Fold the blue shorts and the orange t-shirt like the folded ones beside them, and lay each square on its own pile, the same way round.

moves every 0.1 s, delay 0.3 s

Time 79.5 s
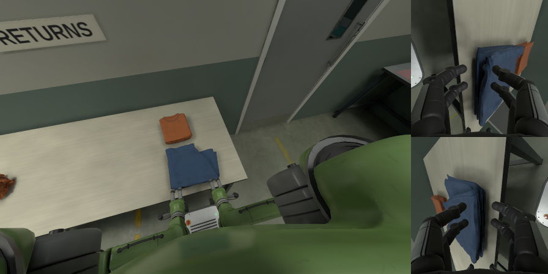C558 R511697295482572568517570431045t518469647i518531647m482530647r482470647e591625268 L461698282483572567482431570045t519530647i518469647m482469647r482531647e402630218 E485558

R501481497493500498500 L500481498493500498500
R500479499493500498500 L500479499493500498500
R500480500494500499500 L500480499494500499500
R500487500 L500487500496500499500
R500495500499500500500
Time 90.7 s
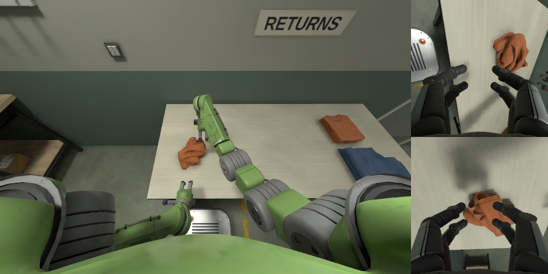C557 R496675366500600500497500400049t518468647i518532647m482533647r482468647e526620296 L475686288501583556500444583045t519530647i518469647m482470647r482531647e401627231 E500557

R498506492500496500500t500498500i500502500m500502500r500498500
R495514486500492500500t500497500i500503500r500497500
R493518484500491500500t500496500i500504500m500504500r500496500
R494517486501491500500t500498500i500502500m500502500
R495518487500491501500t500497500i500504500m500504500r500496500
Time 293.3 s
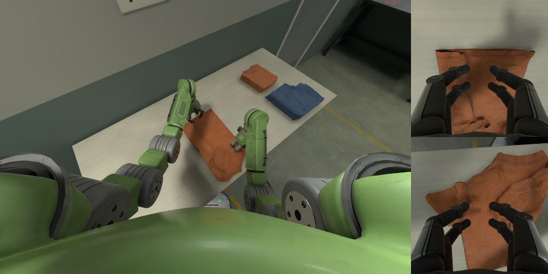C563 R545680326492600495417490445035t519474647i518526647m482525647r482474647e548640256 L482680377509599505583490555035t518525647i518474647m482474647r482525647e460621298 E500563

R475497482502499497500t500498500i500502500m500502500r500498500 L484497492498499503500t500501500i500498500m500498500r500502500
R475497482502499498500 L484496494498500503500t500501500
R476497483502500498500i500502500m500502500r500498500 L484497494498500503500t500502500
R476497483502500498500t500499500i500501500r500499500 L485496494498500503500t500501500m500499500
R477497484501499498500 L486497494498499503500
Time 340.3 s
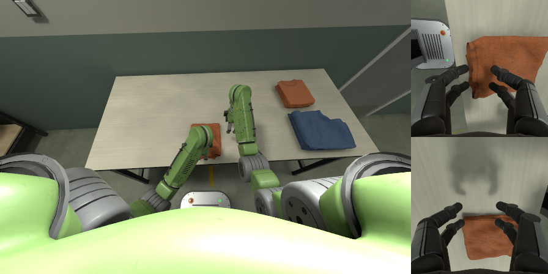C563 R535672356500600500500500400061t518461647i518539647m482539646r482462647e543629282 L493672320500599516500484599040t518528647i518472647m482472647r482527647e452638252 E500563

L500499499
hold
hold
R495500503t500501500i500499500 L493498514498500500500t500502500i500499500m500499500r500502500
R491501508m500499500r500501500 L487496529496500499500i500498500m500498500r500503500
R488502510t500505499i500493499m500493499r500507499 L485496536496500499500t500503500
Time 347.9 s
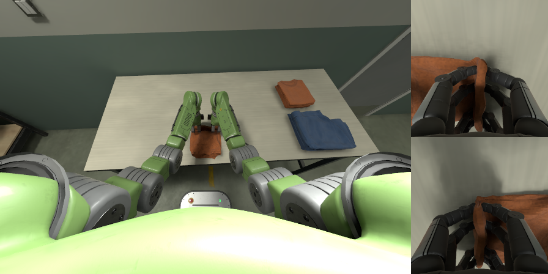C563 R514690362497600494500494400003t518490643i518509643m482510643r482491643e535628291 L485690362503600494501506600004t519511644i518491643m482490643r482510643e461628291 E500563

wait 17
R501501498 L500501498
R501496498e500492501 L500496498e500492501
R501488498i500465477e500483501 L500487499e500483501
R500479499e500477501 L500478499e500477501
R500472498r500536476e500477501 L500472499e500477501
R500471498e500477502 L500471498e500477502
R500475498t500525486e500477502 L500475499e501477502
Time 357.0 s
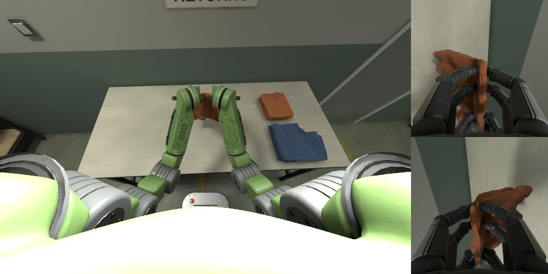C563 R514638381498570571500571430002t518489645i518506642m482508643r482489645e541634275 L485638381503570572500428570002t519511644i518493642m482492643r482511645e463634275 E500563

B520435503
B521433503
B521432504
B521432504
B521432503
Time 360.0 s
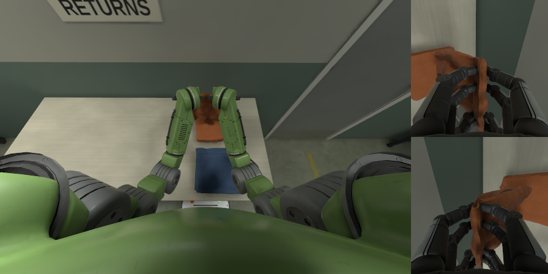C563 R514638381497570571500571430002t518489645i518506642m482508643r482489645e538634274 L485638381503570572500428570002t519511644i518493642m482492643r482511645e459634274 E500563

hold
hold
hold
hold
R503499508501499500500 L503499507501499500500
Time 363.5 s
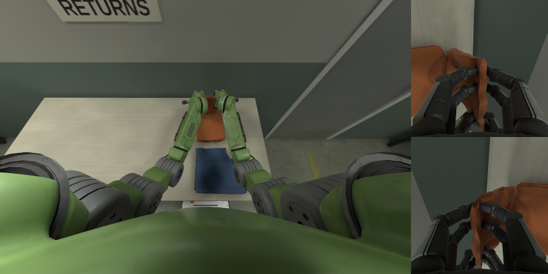C563 R518663399493564576504577436002t518489645i518506642m482508643r482489645e540636277 L489663398499564577496423564002t518511644i518493642m482492643r482511645e462635278 E500563

R501511482499499500500 L501511482499500500500
R501512482 L501511482499500500500
R501510484499500500500 L501511483
R500507489 L500506489
hold
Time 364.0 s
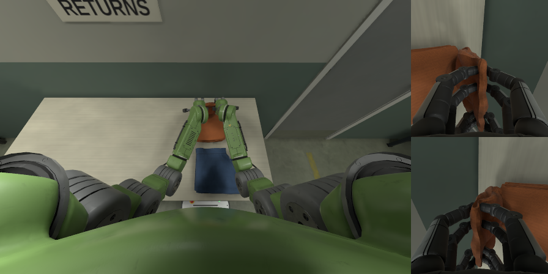C563 R519669390493565575504576435002t518489645i518506642m482508643r482489645e542639269 L490670389499566576496424565002t518511644i518493642m482492643r482511645e460638271 E500563

hold
L500500500
hold
hold
hold
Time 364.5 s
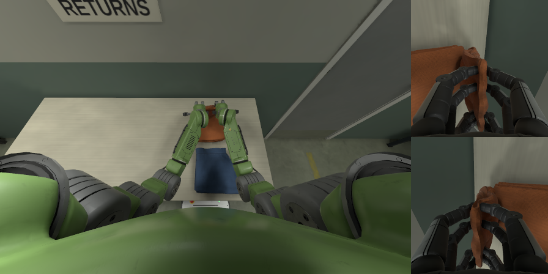C563 R519671388493566575504575434002t518489645i518506642m482508643r482489645e542640267 L490671386499566575496425566002t518511644i518493642m482492643r482511645e459639269 E500563

R500499498
hold
hold
hold
hold
hold
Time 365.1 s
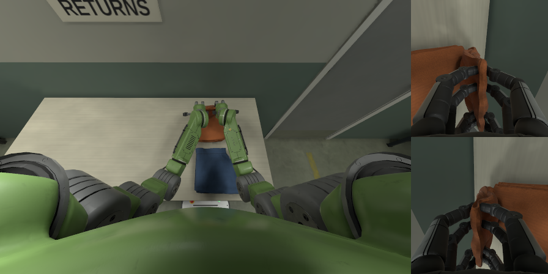C563 R519671388493566575504575434002t518489645i518506642m482508643r482489645e542640266 L490671386499566575496425566002t518511644i518493642m482492643r482511645e459639269 E500563

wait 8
R500503494 L500503493
R501507488 L501506488
R502508485 L502508485
R502507485 L502507486500500499500
R502508485 L501509486
R501509486 L501509486
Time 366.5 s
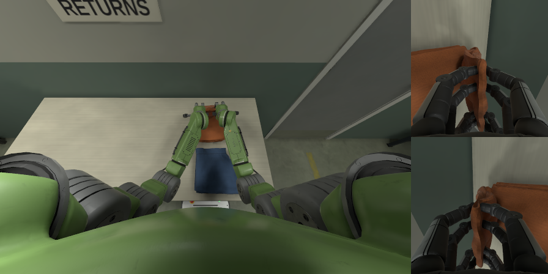C563 R519673385493566575504575434002t518489645i518506642m482508643r482489645e543641262 L490673383499566575496425566002t518511644i518493642m482492643r482511645e458640266 E500563

R501509487 L501509486
R501509487 L501508486
R501509486 L501508486
R501508485 L501509486
R501508485 L501508486500500500500
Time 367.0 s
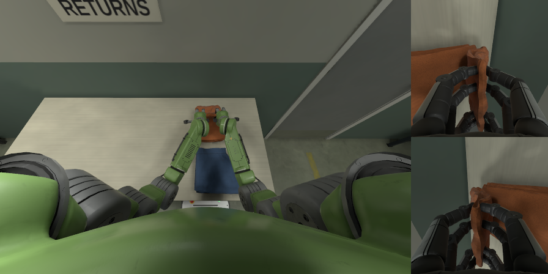C563 R520678378493566575504575434002t518489645i518506642m482508643r482489645e545642256 L491678376499566575496425566002t518511644i518493642m482492643r482511645e456641260 E500563

R501508486 L501508486
R501509486 L501509486
R501509487 L501509487
R501509487 L501509486
R500509486 L501509486
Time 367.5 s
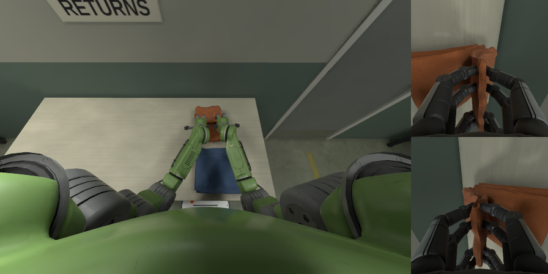C563 R521682372493566575504575434002t518489645i518506642m482508643r482489645e546643250 L492682370499566575496425566002t518511644i518493642m482492643r482511645e454642256 E500563

R500509486 L500509486
R501509486 L500509486
R501509487 L501509487
R500509487 L501509488
R500505492 L500505492
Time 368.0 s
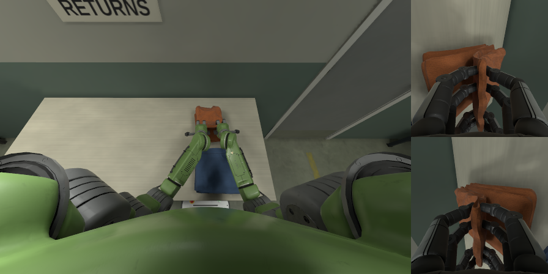C563 R521688364493566575504575434002t518489645i518506642m482508643r482489645e548643243 L492688363499566575496425566002t518511644i518493642m482492643r482511645e451643250 E500563

L500501496
hold
hold
hold
hold
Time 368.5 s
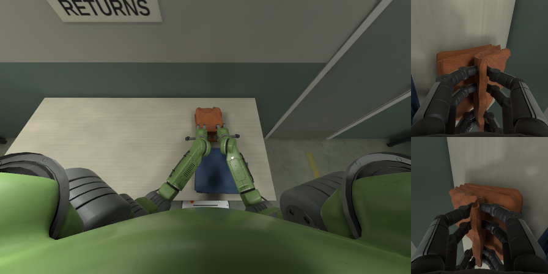C563 R521691361493566575504575434002t518489645i518506642m482508643r482489645e549643241 L492691359499566575496425566002t518511644i518493642m482492643r482511645e450643248 E500563

R499500498 L499500498
R499501495 L500501496
R500502493 L500503493
R500503492 L500503492
R500503492 L499503492
R500503492 L500503492
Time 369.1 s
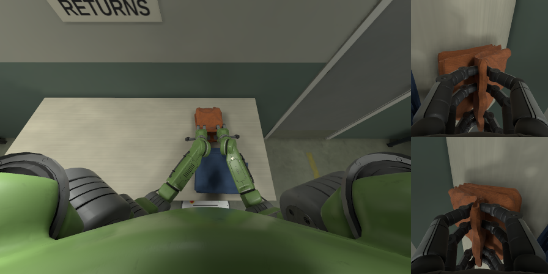C563 R521692359493566575504575434002t518489645i518506642m482508643r482489645e549643240 L492692358499566575496425566002t518511644i518493642m482492643r482511645e450643248 E500563

R500503492 L500503492
hold
R500500498 L500500498
hold
hold
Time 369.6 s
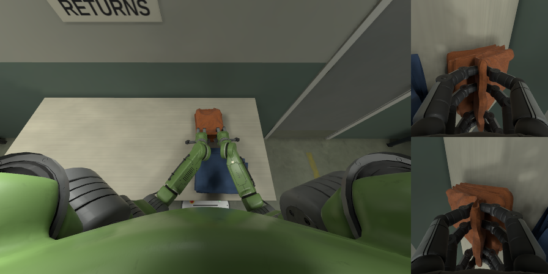C563 R521694356493566575504575434002t518489645i518506642m482508643r482489645e550643237 L492694354499566575496425566002t518511644i518493642m482492643r482511645e448643245 E500563

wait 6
R500499498t500527484i500468479m500466478r500539473 L500499498
Rt500526485i500469480m500467479r500538474 L500499498500500501500t500473484i500533478m500534477r500462474
R500499498t500520490i500477488m500475487r500530483 L500499498t500479489i500525486m500526485r500470482
R500499498t500505498i500496499m500494498r500510495 L500498498t500495498i500505499m500506498r500490496
R500498497t500493501i500512504m500510503r500493501 L500498497t500507502i500489504m500490503r500507501
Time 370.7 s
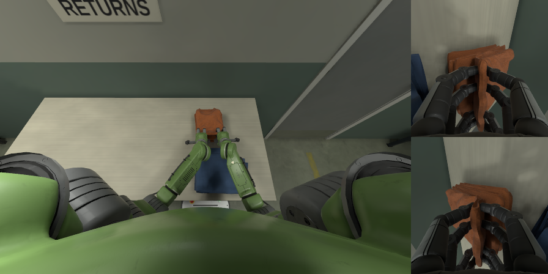C563 R522694356493566575504575434002t518488645i518506642m482508643r482489645e551643236 L492694354499566575497425566002t518511644i518493642m482492643r482511645e448643245 E500563

Rt500494501i500512504m500510503 Li500488505m500490504r500507502
Rt500488501i500518504m500516503r500487501 L500499498t500513501i500482503m500483503r500514501
R500499498i500512502 L500499498t500509500i500488501r500511501
Rt500495500i500506500m500507500r500494500 Lt500505500i500494500m500494500r500506500
Rt500499500m500502500 Li500499500
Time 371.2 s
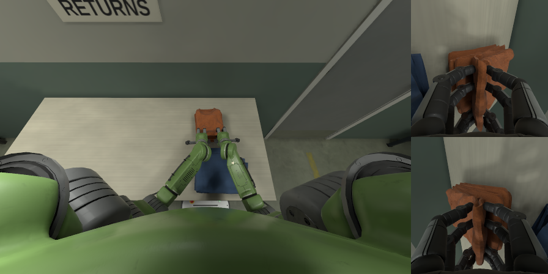C563 R522693355493566575504575434021t518481646i518518646m482518646r482482646e551643236 L493693354499566575497425566022t518519646i518481647m482481647r482518646e448643245 E500563

Li500501500m500502500
Rm500499500
R500499498 L500499497m500501500
R501499491 L500499491
R501499483m500501500 L500499484m500499500
R501500480m500501500 L501499480501499500500
R500499481t500499500i500501500r500499500 L501499480t500501500i500499500
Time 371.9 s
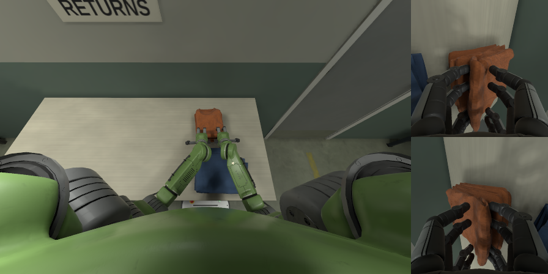C563 R522693355493566575504575434032t518476646i518524646m482524647r482476646e551642234 L493693353499566575497425566033t518524646i518476647m482476647r482525647e447643244 E500563

R501499482500501500500 L501499482
R501498483 L501499483r500501500
R500496484i500501500 L501496484
R500492485t500499500m500501500r500499500 L501492485i500499500m500499500
R500488485 L501488486
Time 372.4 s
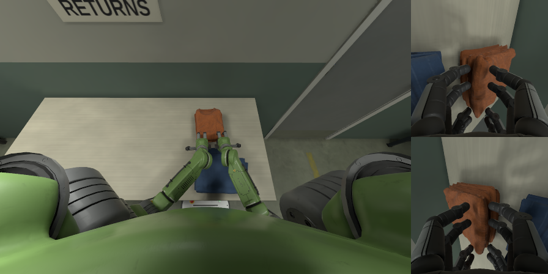C563 R522693345493566575503575434034t518475646i518525646m482525647r482475646e555641227 L493693344498566575496425566034t518525646i518475647m482475647r482525647e442643240 E500563

R501486486t500499500i500501500r500499500 L500486486t500501500i500499500r500501500
R502486488499500500500m500501500r500499500 L500486487499500499500m500499500
R502486490498500500500t500499500i500502500m500501500r500499500 L499487488498500499500t500502500i500499500m500498500r500502500
R503487491498500500500m500501500r500499500 L498487490497500500500
R504487491497500500500t500498500m500502500r500498500 L496487490497500500500i500498500
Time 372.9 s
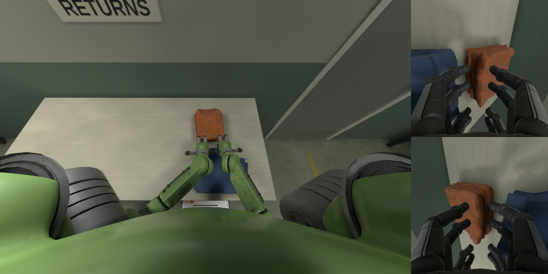C563 R523688337494566575503575434036t518474646i518526647m482526647r482474647e559638221 L493688336498566575496425566036t518526646i518474647m482474647r482526647e437642237 E500563

R505487491497500500500t500499500i500501500 L495486490497500500500t500501500r500501500
R506486491497500500500t500499500i500501500 L494486490497500500500t500501500m500499500r500501500
R508486491497500500500t500499500 L493486491497500500500
R509486492497500500500i500502500m500501500r500499500 L492487491497500500500t500501500i500499500m500498500r500502500
R510486492497500499500t500499500i500501500 L491486492497500500500t500501500r500501500
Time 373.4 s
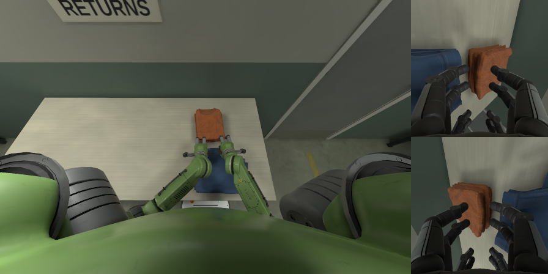C563 R525681333493570571503572430039t518472646i518528647m482528647r482472647e560636217 L492680330499570572496428569040t518528646i518472647m482472647r482528647e434640234 E500563

R510486493497500499500t500499500i500502500m500502500r500498500 L490486493497500500500t500502500i500498500r500502500
R511485494497500500500t500499500i500501500 L489485493497500500500t500501500r500501500
R512485495497500500500t500498500i500501500 L488485494497500500500t500501500m500499500r500502500
R514485496497500500500t500499500i500501500m500501500r500499500 L487485494497500500500t500501500r500501500
R513486497497500500500 L488486495
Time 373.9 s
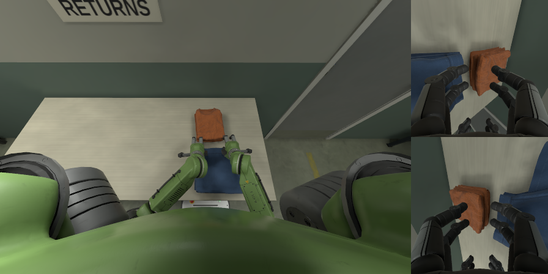C563 R530673328493574567504568426042t518471646i518529647m482529647r482471647e558634213 L487673326499574568496432573043t518530647i518471647m482471647r482529647e432639231 E500563

R508491498 L492491497499500500500
hold
hold
hold
hold
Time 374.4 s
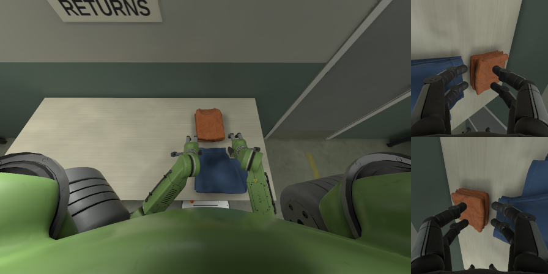C563 R536667327493576564504564424045t518470646i518530647m482530647r482470647e554633212 L482667324500576565496435576045t518531647i518470647m482470647r482530647e431637228 E500563

hold
R501500501 L500500500
hold
hold
L500500500
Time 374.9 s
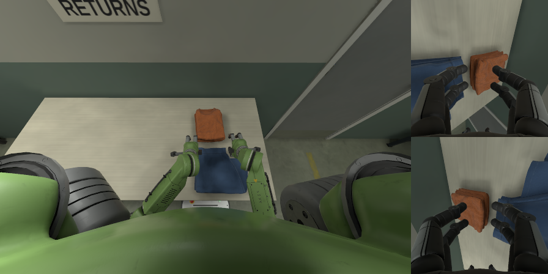C563 R536667327493576564504564424045t518470646i518530647m482530647r482470647e554634212 L482667324500576565496435576045t518531647i518470647m482470647r482530647e431637228 E500563

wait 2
B495499500
B487499500
B477500500
B467501500
B458500500
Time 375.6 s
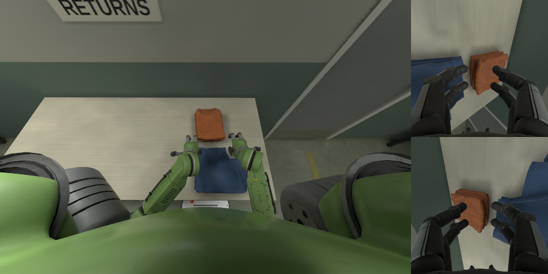C563 R536668326493577564504564423045t518470646i518530647m482530647r482470647e554633211 L482668323500576565496435576045t518531647i518470647m482470647r482530647e432637226 E500563

B451500500
B446500500
B442500500
B438500499
B437500499
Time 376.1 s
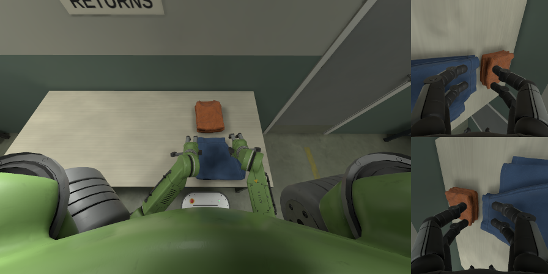C563 R536667327493576564504564424045t518470646i518530647m482530647r482470647e554633212 L482667323500576565496435576045t518531647i518470647m482470647r482530647e431637228 E500563

B436500500
B438500500
B440500500
B445500500
B451500500
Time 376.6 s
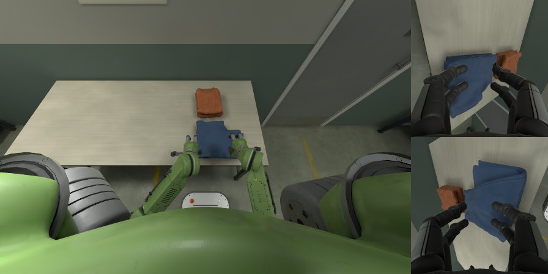C563 R536667327493576564504564424045t518470646i518530647m482530647r482470647e553634213 L482667324500576565496435576045t518531647i518470647m482470647r482530647e431637228 E500563

B458500500
B466500500
B474500500
B484500500
hold
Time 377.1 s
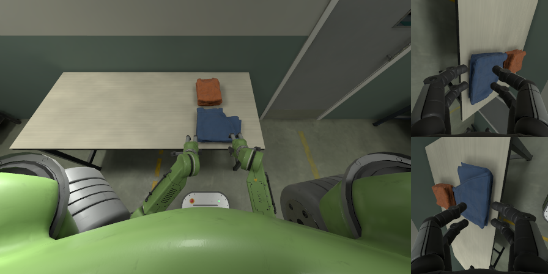C563 R536667328493576564504565424045t518470646i518530647m482530647r482470647e553634214 L482667325500576565496435576045t518531647i518470647m482470647r482530647e432638230 E500563

hold
hold
B499500500
hold
hold
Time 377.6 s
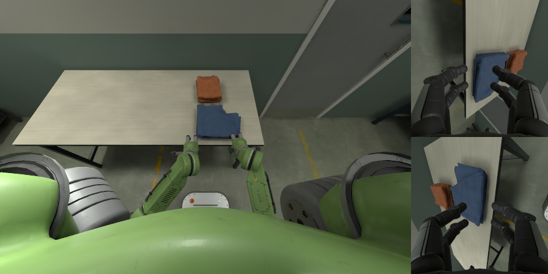C563 R536667327493576564504564424045t518470646i518530647m482530647r482470647e553634213 L482667324500576565496435576045t518531647i518470647m482470647r482530647e432637228 E500563

hold
hold
hold
hold
hold
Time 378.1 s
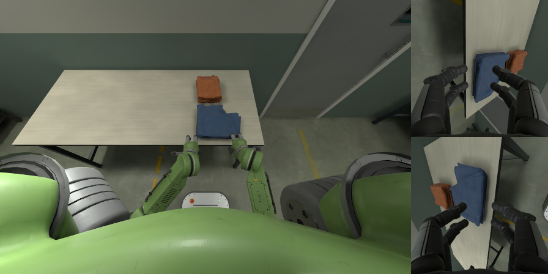C563 R536667327493576564504565424045t518470646i518530647m482530647r482470647e553634213 L482667324500576565496435576045t518531647i518470647m482470647r482530647e431637229 E500563

hold
hold
hold
hold
hold
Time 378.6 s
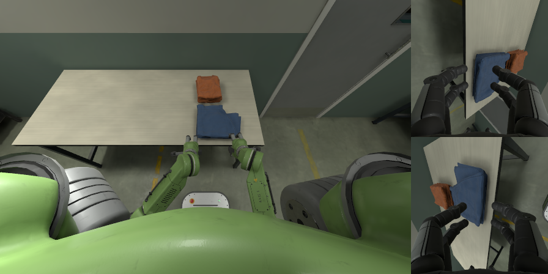C563 R536667327493576564504564424045t518470646i518530647m482530647r482470647e553634212 L482667324500576565496435576045t518531647i518470647m482470647r482530647e431637228 E500563

hold
hold
hold
hold
hold
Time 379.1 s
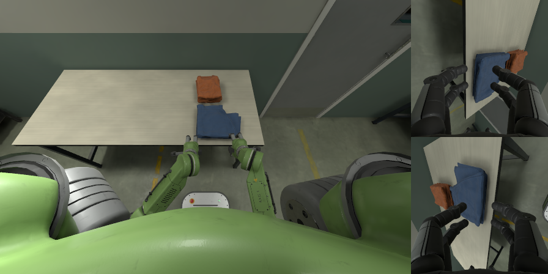C563 R536667327493576564504564424045t518470646i518530647m482530647r482470647e553634213 L482667324500576565496435576045t518531647i518470647m482470647r482530647e431637228 E500563

done
